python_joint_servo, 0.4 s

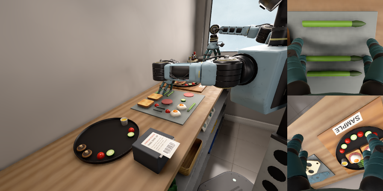R joints 117 31 -105 66 -69 99 123, 564 -217 218, 0 0 -100, 0 100 0, 112, tips 19 -66 131, 19 66 131, -19 66 131, -19 -66 131. L joints 87 35 -93 84 -112 82 -7, 598 195 27, 29 17 -94, 51 -86 0, 112, tips 19 65 131, 19 -66 131, -19 -67 131, -19 67 131. Torso joints 651. Base. Camera -271 673 418, 87 -30 -39, -35 -93 -8
right.servo_j([2.039, 0.549, -1.835, 1.145, -1.207, 1.725, 2.143])
right.gripper.move(0.112)
right.move_thumb(0.019, -0.066, 0.131)
right.move_index(0.019, 0.066, 0.131)
right.move_middle(-0.019, 0.066, 0.131)
right.move_ring(-0.019, -0.066, 0.131)
left.servo_j([1.517, 0.605, -1.626, 1.462, -1.951, 1.423, -0.128])
left.gripper.move(0.112)
left.move_thumb(0.019, 0.065, 0.131)
left.move_index(0.019, -0.066, 0.131)
left.move_middle(-0.019, -0.067, 0.131)
left.move_ring(-0.019, 0.067, 0.131)
torso.move(0.651)
base.move(0.000, 0.000, 0.000)

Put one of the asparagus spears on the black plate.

right.servo_j([2.040, 0.549, -1.835, 1.147, -1.206, 1.725, 2.145])
left.servo_j([1.580, 0.714, -1.591, 1.559, -1.906, 1.488, -0.168])
left.move_middle(-0.019, -0.062, 0.132)
left.move_ring(-0.019, 0.063, 0.132)
